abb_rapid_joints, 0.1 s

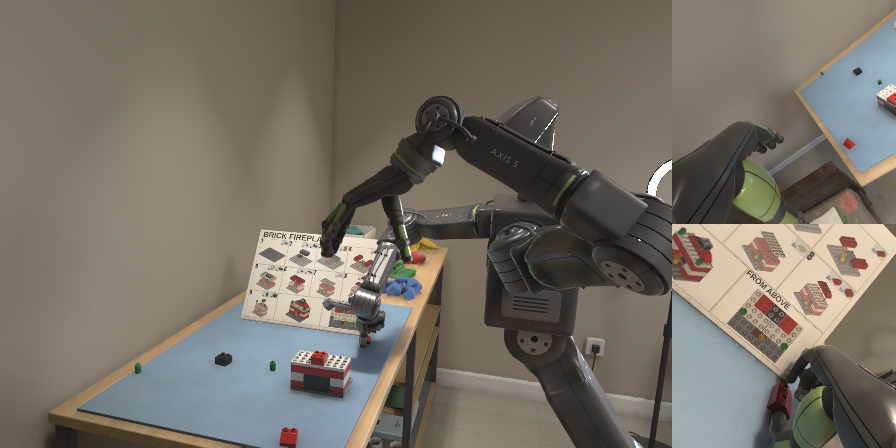R joints 81 22 -121 97 62 -108 167, 424 -234 817, 3 -26 -96, 11 -96 27, 23, tips 17 20 107, 17 73 107, 6 43 74, -10 40 66, -21 39 59. L joints 59 118 -19 123 115 -81 21, 277 403 1228, 0 0 -100, -100 0 0, 96, tips 15 12 123, 21 -106 124, 4 -106 125, -13 -107 122, -28 -104 102. Torso joints 439. Base. Camera 98 1179 1410, 28 -94 -18, -96 -29 3
T_ROB_R: MoveAbsJ [80.8,22.3,-121.0,97.0,62.4,-108.4,166.6], vmax, fine, tool0;
T_ROB_R: g_MoveTo 23.3;
T_ROB_R: Set_thumb [16.8,20.1,106.5];
T_ROB_R: Set_index [16.7,73.5,107.5];
T_ROB_R: Set_middle [6.4,43.3,74.3];
T_ROB_R: Set_ring [-9.9,40.0,65.9];
T_ROB_R: Set_little [-21.4,39.2,59.3];
T_ROB_L: MoveAbsJ [59.2,118.4,-19.2,122.8,115.1,-80.6,20.5], vmax, fine, tool0;
T_ROB_L: g_MoveTo 96.0;
T_ROB_L: Set_thumb [15.0,12.0,123.1];
T_ROB_L: Set_index [21.1,-105.7,124.2];
T_ROB_L: Set_middle [4.0,-106.2,125.3];
T_ROB_L: Set_ring [-12.6,-106.9,121.5];
T_ROB_L: Set_little [-28.2,-104.4,102.2];
Set_torso [438.8];
Set_base [0.0,0.0,0.0];

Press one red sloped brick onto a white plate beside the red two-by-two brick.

T_ROB_R: MoveAbsJ [80.5,22.3,-121.1,96.8,62.1,-108.1,166.6], vmax, fine, tool0;
T_ROB_R: Set_thumb [16.9,20.7,105.9];
T_ROB_R: Set_index [16.5,73.0,107.3];
T_ROB_R: Set_middle [6.5,43.3,74.4];
T_ROB_R: Set_ring [-9.9,40.3,65.2];
T_ROB_R: Set_little [-20.7,38.9,59.5];
Set_base [0.0,0.1,0.0];
